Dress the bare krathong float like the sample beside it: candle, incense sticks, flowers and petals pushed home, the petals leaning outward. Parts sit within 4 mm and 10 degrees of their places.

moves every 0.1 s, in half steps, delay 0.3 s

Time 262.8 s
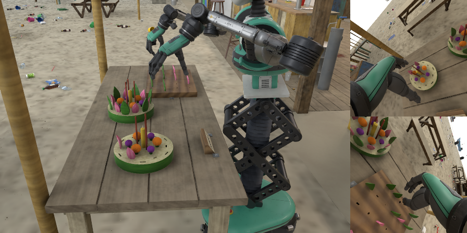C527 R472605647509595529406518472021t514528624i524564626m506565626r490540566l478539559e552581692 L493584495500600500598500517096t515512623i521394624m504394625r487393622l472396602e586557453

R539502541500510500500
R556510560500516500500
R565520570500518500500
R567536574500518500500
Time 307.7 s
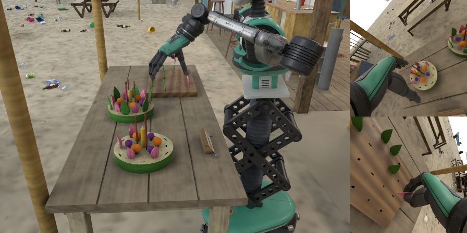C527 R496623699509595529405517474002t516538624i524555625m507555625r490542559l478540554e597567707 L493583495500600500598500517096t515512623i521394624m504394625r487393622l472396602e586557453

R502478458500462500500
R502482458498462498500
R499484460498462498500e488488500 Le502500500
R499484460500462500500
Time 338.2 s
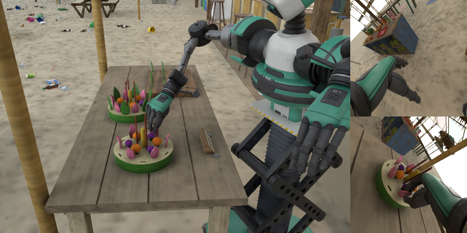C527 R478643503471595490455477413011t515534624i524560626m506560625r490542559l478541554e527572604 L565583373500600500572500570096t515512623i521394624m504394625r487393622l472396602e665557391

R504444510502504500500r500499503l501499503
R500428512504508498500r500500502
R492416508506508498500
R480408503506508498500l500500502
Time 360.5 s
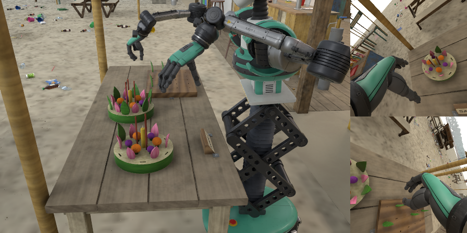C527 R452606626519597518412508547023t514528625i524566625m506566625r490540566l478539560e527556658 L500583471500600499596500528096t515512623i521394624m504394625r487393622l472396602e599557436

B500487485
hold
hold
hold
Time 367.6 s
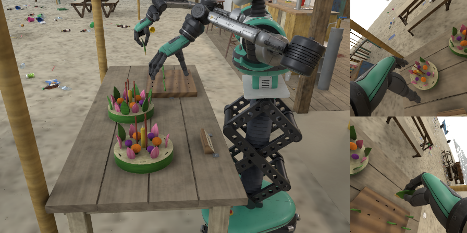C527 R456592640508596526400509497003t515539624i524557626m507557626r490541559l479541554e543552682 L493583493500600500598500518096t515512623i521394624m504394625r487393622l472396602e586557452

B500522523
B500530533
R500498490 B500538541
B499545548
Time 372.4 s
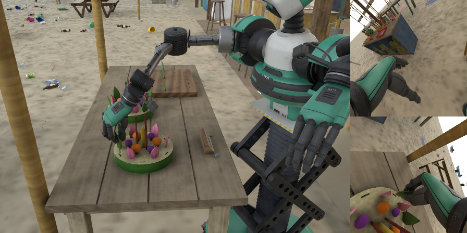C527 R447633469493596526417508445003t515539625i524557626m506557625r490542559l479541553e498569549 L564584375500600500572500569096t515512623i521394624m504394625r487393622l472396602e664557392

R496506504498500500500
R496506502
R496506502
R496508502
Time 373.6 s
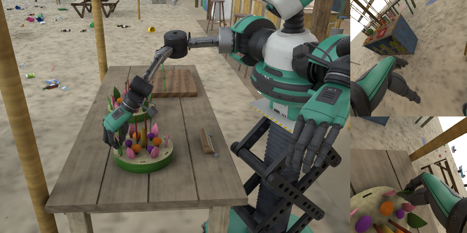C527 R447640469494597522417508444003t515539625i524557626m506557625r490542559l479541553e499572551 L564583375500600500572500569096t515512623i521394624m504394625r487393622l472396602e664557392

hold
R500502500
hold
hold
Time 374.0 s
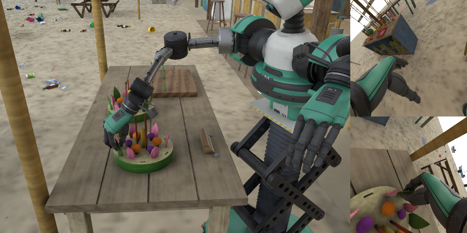C527 R447641469494597522417508444003t515539625i524557626m506557625r490542559l479541553e499573551 L564583375500600500572500569096t515512623i521394624m504394625r487393622l472396602e664557392

Rt501505498m500498499
R500498500t500502500i500499500m500499500
Rt500499500i500501500m500501500
Rt500499500i500502500
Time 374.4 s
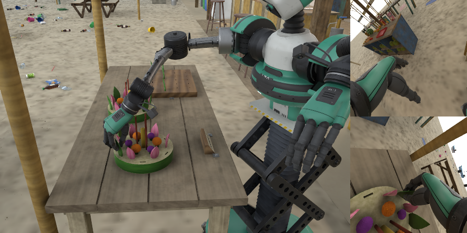C527 R447641469494597522417508444003t515539625i524557626m506557625r490542559l479541553e499573551 L564583375500600500572500569096t515512623i521394624m504394625r487393622l472396602e664557392

Rt500498500i500502500m500502500
Rt500498500i500503500m500503500
Rt500493500i500505500m500506500r500500501l500500501
Rt500492500i500506500m500507500r500500502l500498503
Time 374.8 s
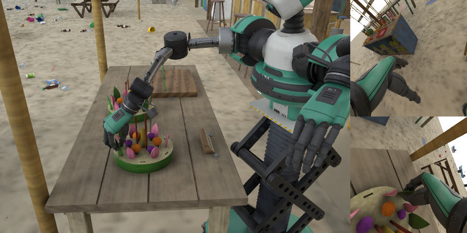C527 R447641469494597522417508444005t515538625i524558626m506558625r490542559l479541553e499573550 L564584375500600500572500569096t515512623i521394624m504394625r487393622l472396602e664557392

Ri500504500m500504500l500499504
Rt500497499m500501500r500500502
Ri500500499m500499500r500500502l501499503
R500484500r500500502
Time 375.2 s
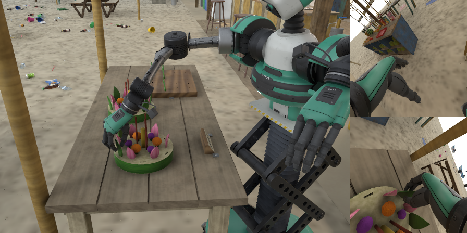C527 R447641469494597522417508444016t515532625i524563626m506564625r490542560l478541555e499573550 L564583375500600500572500569096t515512623i521394624m504394625r487393622l472396602e664557392

R496464500r500500502l500500501e498478500
R496440498r500500502l500500501
R496422496
R506410500502500500500
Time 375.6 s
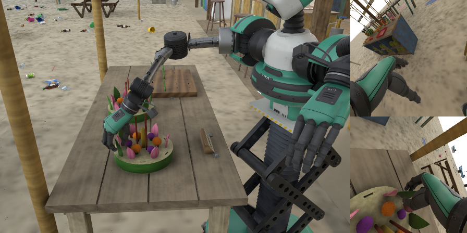C527 R447640469494597523417508444020t515529624i524564625m506565625r490542563l479539559e499572551 L564584375500600500572500569096t515512623i521394624m504394625r487393622l472396602e664557392

R522406507r500499501
R539414515502498500500e505460530
R553426524t500499500i500501500m500501500r500499501e507462536
R557446526502498500500e507472534
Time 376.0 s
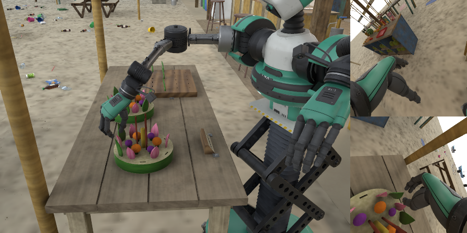C527 R447625469494597523417508444020t515529624i524564625m506564625r490542564l478539560e498566552 L564583375500600500572500569096t515512623i521394624m504394625r487393622l472396602e664557392

R553464524502498502500e507482532
R535482515
hold
hold
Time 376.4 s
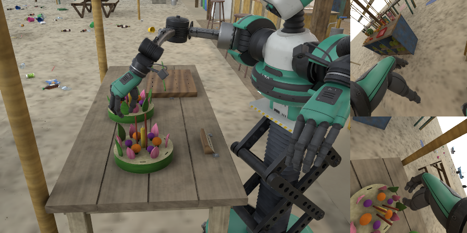C527 R457609473493597523418508443022t515528624i524565625m506565625r490540566l478539560e500558559 L564583375500600500572500569096t515512623i521394624m504394625r487393622l472396602e664557392

R500502500
hold
B500497497
B500489488
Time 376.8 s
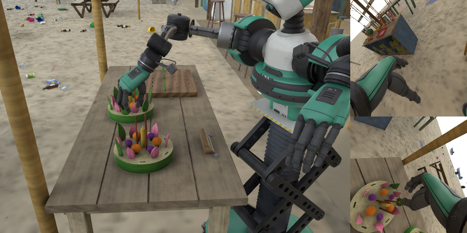C527 R461606475492597524418508443022t515528624i524565625m506565625r490540566l478539560e500557562 L564583375500600500572500569096t515512623i521394624m504394625r487393622l472396602e664557392

B499479477
B498469466
B497461457
B497453448
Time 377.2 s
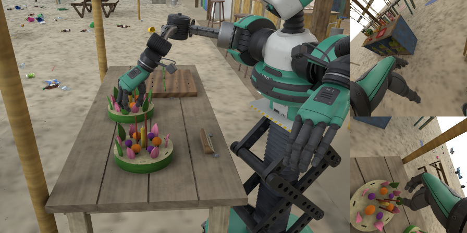C527 R461606477493597524418508444022t515528624i524565625m506565625r490540566l478539560e500557564 L562584376500600500573500568096t515512623i521394624m504394625r487393622l472396602e662557393

B496448441
B495444437
B494441434
B494439432
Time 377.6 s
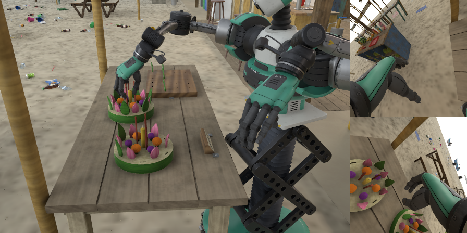C527 R453607511496597525411508455022t515528624i524565625m506565625r490540566l478539560e504557592 L541584398500600500581500559096t515512623i521394624m504394625r487393622l472396602e643557401

B495440432
B495442436
B496447440
B496452446
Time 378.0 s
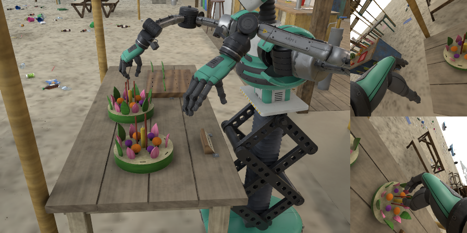C527 R451607564501597525404508473022t515528624i524565625m506565625r490540566l478539560e516557633 L515584436500600500591500542096t515512623i521394624m504394625r487393622l472396602e616557420

B497459454
B498467464
B499477474
B499487485
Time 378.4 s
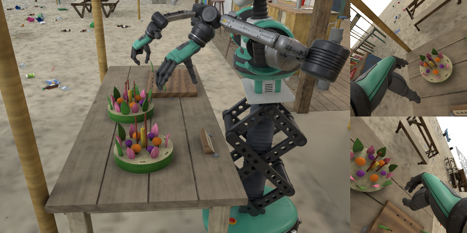C527 R458607613505597524401508490022t515528624i524565625m506565625r490540566l478539560e534557669 L498583476500600499597500525096t515512623i521394624m504394625r487393622l472396602e594557441

hold
hold
hold
hold
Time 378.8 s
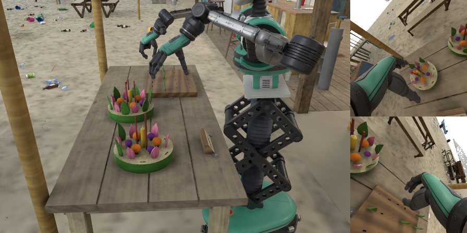C527 R464607635507597523400508498022t515528624i524565625m506565625r490540566l478539560e545557684 L493583495500600499599500517096t515512623i521394624m504394625r487393622l472396602e586557452

hold
hold
hold
hold
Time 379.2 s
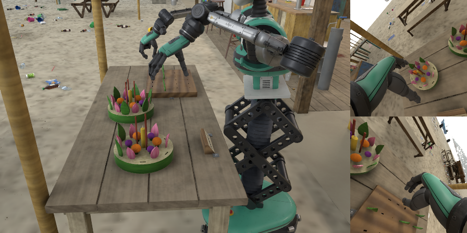C527 R464606633507597524400508498022t515528624i524565625m506565625r490540566l478539560e545557684 L493584493500600500599500517096t515512623i521394624m504394625r487393622l472396602e586557452

R522494493
R544494490502498500500
R562512488502496500500
R567536486502496500500
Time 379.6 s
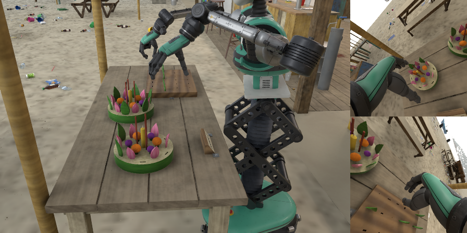C527 R464607634507597524400508498022t515528624i524565625m506565625r490540566l478539560e545557684 L493583494500600500599500517096t515512623i521394624m504394625r487393622l472396602e586557452

R554566488502496500500
R536584491e508526510
R520586495e500526502
R508572498e496526498
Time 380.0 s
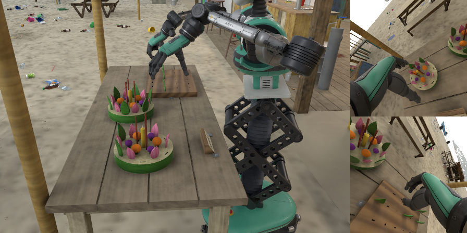C527 R476609631506597525400507496022t515528624i524565625m506565625r490540566l478539560e549558688 L493583494500600500599500517096t515512623i521394624m504394625r487393622l472396602e586557452

R502556500e496522498
R502542500
R500522500
hold
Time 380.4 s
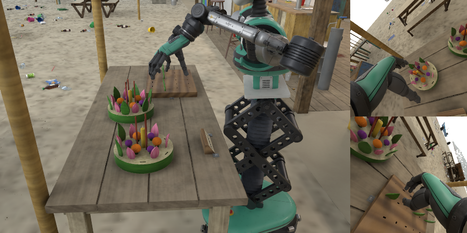C527 R481626630506596526400508495022t515528624i524565625m506565625r490540566l478539560e550564689 L493583494500600500599500517096t515512623i521394624m504394625r487393622l472396602e586557452

hold
hold
hold
hold
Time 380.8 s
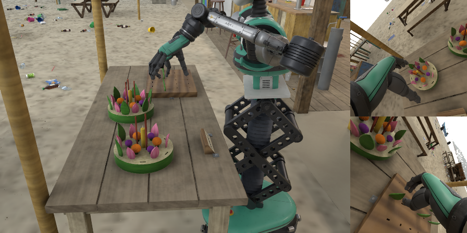C527 R481632630506596526400508495022t515528624i524565625m506565625r490540566l478539560e549567689 L493583494500600500599500517096t515512623i521394624m504394625r487393622l472396602e586557452

hold
R502508500500500498500
R502516500
R504526498
R504532500
R506536500
R506534500t500503500i500498500m500497500
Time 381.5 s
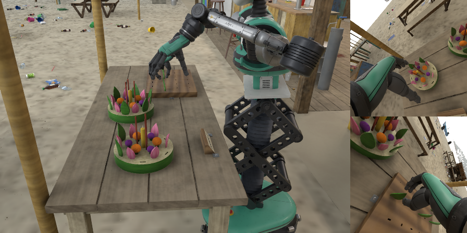C527 R481634630507596526400509495022t515528624i524565625m506565625r490540566l478539560e549567689 L493583494500600500599500517096t515512623i521394624m504394625r487393622l472396602e586557452

R504526500t500504500i500496500m500496500
R502518500t500501500i500501500m500499500
R502510500t500505499i500499500m500498499r500500499l501500499
Rt500501500i500499500m500499500r500500501l501500500
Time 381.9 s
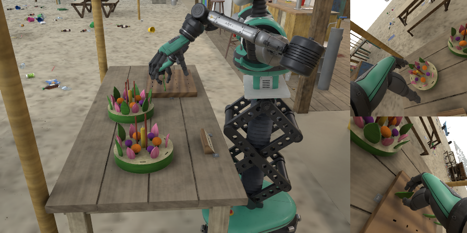C527 R483642630507596526400509495020t515529624i524564625m506564626r490540566l478539560e549571688 L493583494500600500599500517096t515512623i521394624m504394625r487393622l472396602e586557452

Rt500502500i500499500m500498500r500500501
Rt500502499i500498499m500498499r500500498l500501498
Rt500503500i500496500m500496500r500500501l500501500
Rm500496500r500500501l500500501
Rm500496501
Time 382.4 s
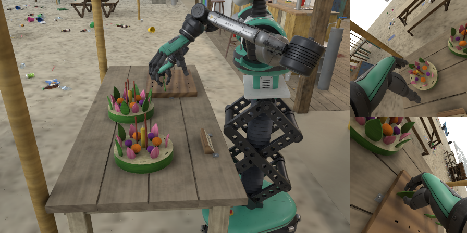C527 R483644630507596526400509495014t515533624i524563625m506561625r490540566l479539559e549572688 L493583494500600500599500517096t515512623i521394624m504394625r487393622l472396602e586557452

Rt500503500i500496500m500495500
Ri500496500m500495500
Rt500499500i500496500m500499499
Ri500495500m500500499
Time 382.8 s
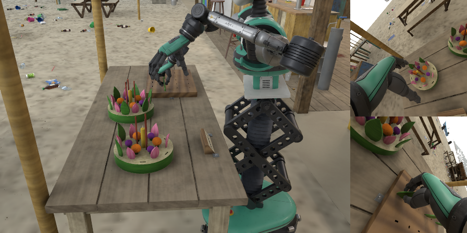C527 R483644630507596526400509495007t515535624i524559625m506557626r490540566l479539560e549572688 L493583494500600500599500517096t515512623i521394624m504394625r487393622l472396602e586557452

Ri500495500
Rt500502500i499500500m500499500
Rt501507498i499499499m500497499r500500498l500500498
Ri499500499r500500497
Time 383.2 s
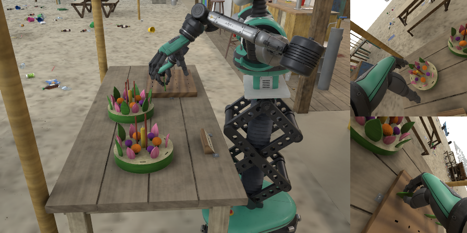C527 R483644630507596526400509495006t515534624i524554626m506555625r490540566l479539560e549572688 L493583494500600500599500517096t515512623i521394624m504394625r487393622l472396602e586557452

Ri500498499l501500497
Rt500504499r500500497
Rr500500497l501501498
Rr500501498l500501498
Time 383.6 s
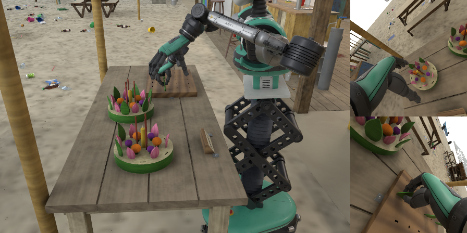C527 R483644630507596526400509495004t515536624i523555625m506555625r490540564l479539558e549572688 L493583494500600500599500517096t515512623i521394624m504394625r487393622l472396602e586557452

Rr500501498
R500498500
R500486500
R500472500e502482502
R502458500
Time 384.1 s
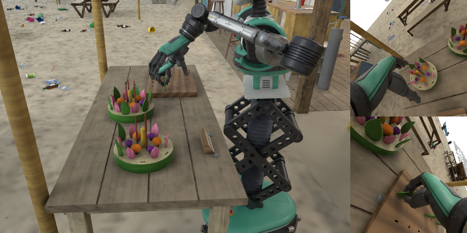C527 R483644630507596526400509495004t515536624i524554625m506555625r490541561l479540555e549572688 L493583494500600500599500517096t515512623i521394624m504394625r487393622l472396602e586557452

R502448500
R500430498500498498500
R496408498500496500500
R494394496500490500500e510456506
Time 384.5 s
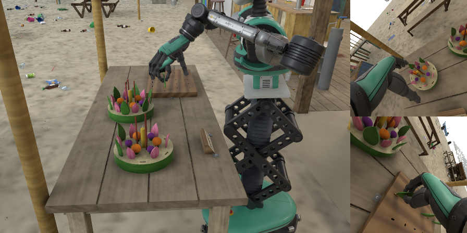C527 R483637630507596526400508495004t515536624i524554625m506555625r490541561l479540555e549569689 L493583494500600500599500517096t515512623i521394624m504394625r487393622l472396602e586557452

R492390494500486500500e508452502
R486394488500478498500e504458498
R479406483500468498500e498466492
R475430479500462500500
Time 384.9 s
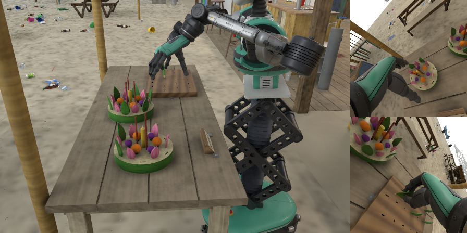C527 R482617629505596526401508490004t515536624i524554625m506555625r490541561l479540555e551562690 L493584494500600500599500517096t515512623i521394624m504394625r487393622l472396602e586557452

R473456479500462500500
R473478479500462500500m500497499
R475492481500464500500
R484498487500476502500
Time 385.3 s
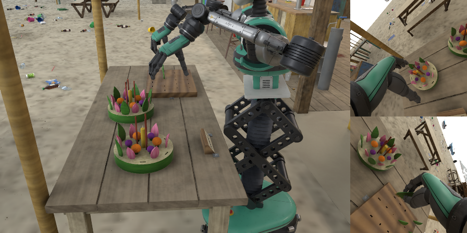C527 R477600625499596527406509467004t515536624i524554625m506555625r490541561l479540555e551555689 L493584494500600500599500517096t515512623i521394624m504394625r487393622l472396602e586557452

Rt500505499i499497499l500500499
Rt500504499r500501499
Ri499498499m500498499
hold
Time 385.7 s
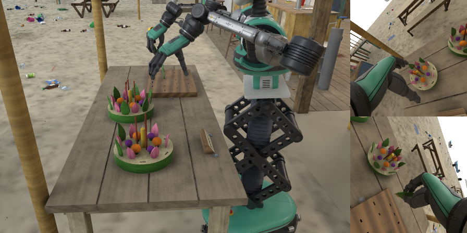C527 R472598622493596526415508448004t515536624i524554625m506554625r490541561l479540555e549555688 L493584494500600500599500517096t515512623i521394624m504394625r487393622l472396602e586557452

hold
Rr500499501l500500501
hold
R502500502
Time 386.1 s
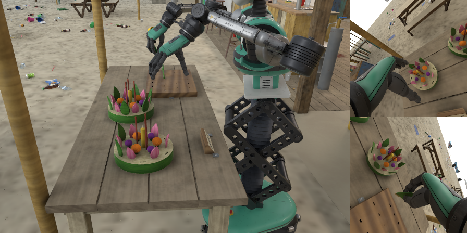C527 R472598622493596526415508448004t515536624i523554625m507554625r490542560l479540554e550556688 L493583494500600500599500517096t515512623i521394624m504394625r487393622l472396602e586557452

hold
R500500500
hold
B500502502
B500508509
B500517518
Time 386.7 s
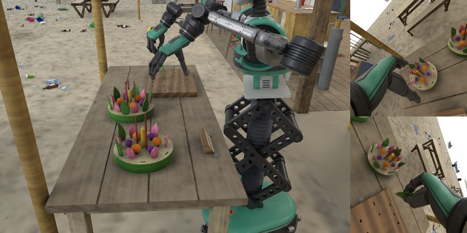C527 R473598622493596526415508449004t515536624i523554625m507554625r490541561l478540555e550556688 L493583494500600500599500517096t515512623i521394624m504394625r487393622l472396602e586557452

B500526528
B500534537
B500541545
B499547551
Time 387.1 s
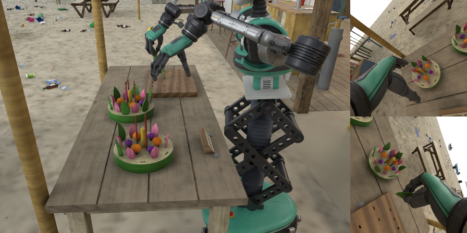C527 R470598615492596525417508445004t515536624i523554625m507554625r490541561l478540555e546556684 L495583487500600499598500520096t515512623i521394624m504394625r487393622l472396602e588557448

B499551556
R502498498502500500500 B499555560
B498557562
B498558563
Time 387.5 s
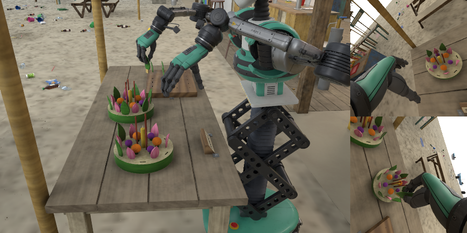C527 R463598578489596524425508434004t515536624i523554625m507554625r490541561l478540555e531556660 L506584455500600500594500534096t515512623i521394624m504394625r487393622l472396602e602557432

B498557562
B499554559
B499550555
B499545550
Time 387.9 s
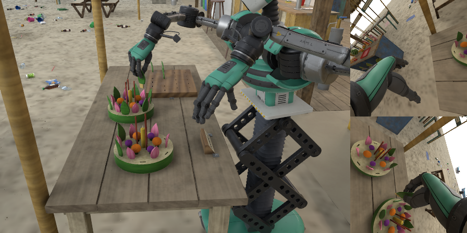C527 R463598529485596523438509422004t515536624i523554625m507554625r490541561l478540555e514555622 L527584415500600500586500550096t515512623i521394624m504394625r487393622l472396602e626557411

B499539543
B500532535
B500524526
B500515516
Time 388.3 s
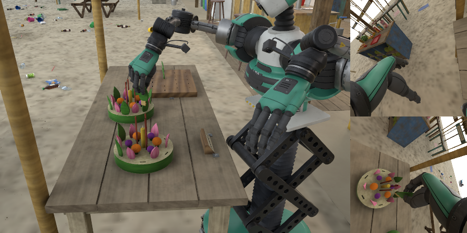C527 R469598487481596520451509413004t515536624i523554625m507554625r490541561l478540555e504555586 L551584386500600500577500563096t515512623i521394624m504394625r487393622l472396602e650557397

B500506507
hold
hold
hold
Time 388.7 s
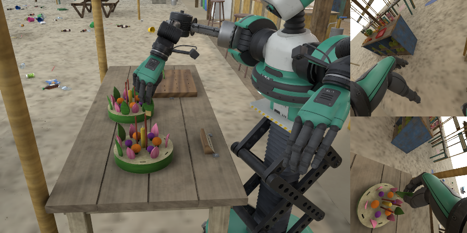C527 R475598470480596519457509410004t515536624i523554625m507554625r490541561l478540555e502555568 L563584374500600500573500568096t515512623i521394624m504394625r487393622l472396602e663557391

hold
hold
R497504486500486500500i500499500
R491512474500470500500
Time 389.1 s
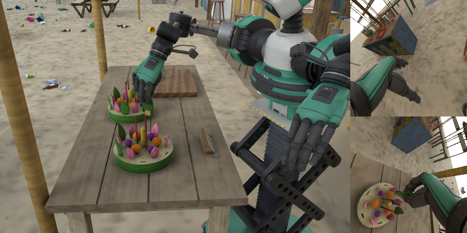C527 R474598471480596518457508410004t515536624i523554625m507554625r490541561l478540555e502555568 L562583375500600500573500568096t515512623i521394624m504394625r487393622l472396602e663557391

R489522468500464500500
R491530468500462500500
R491546468500462500500i500498499m499497499r500500499
R491562468500464500500t500505499i500497499l501500499
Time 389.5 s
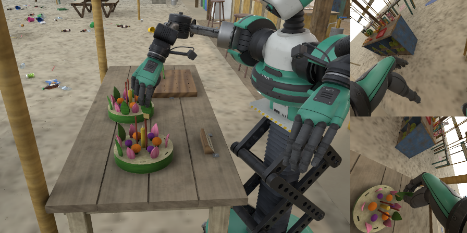C527 R473600467477596516470509405004t515536624i523555625m507554625r490541561l478540555e502557566 L563583375500600500573500568096t515512623i521394624m504394625r487393622l472396602e663557391

R493582474500470500500r500501499e495536482
R495592482498478500500e497538486
R496588490498486500500i499498499r499501499l500501499e498536490
R498576494
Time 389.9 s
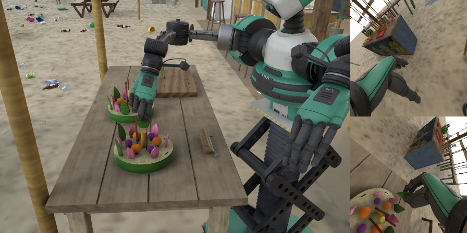C527 R471611459474596510496509400003t515536624i524554625m506554625r490541560l479540555e500563561 L562583375500600500573500568096t515512623i521394624m504394625r487393622l472396602e663557391

R498560498t500504499
R500544500i500499500m500498499l500500501
R500522500r500499501
hold
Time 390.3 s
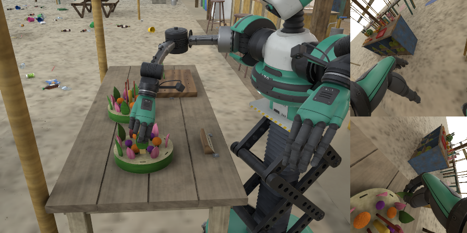C527 R470629457473596507505509400003t515536624i524554625m506554625r490542559l478541553e500570559 L562583375500600500573500568096t515512623i521394624m504394625r487393622l472396602e663557391

Ri500498499
hold
hold
hold
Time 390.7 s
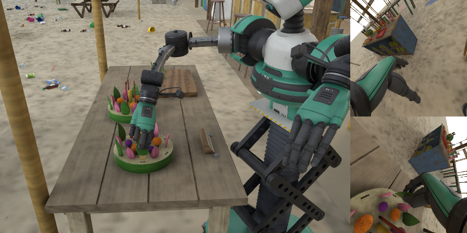C527 R470633457473596507505508400004t515536624i524555626m506554625r490541560l478541554e500573558 L562583375500600500573500568096t515512623i521394624m504394625r487393622l472396602e663557391

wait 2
R500500500506492504500
R500500500510488506500
R502500498508490504500
R502500498504496502500
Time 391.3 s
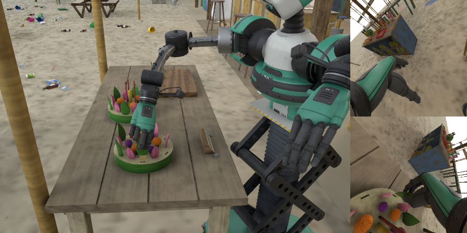C527 R470633457473596507505508400004t515536624i524554625m506554625r490541560l478541554e500573558 L562583375500600500573500568096t515512623i521394624m504394625r487393622l472396602e663557391

hold
hold
hold
hold
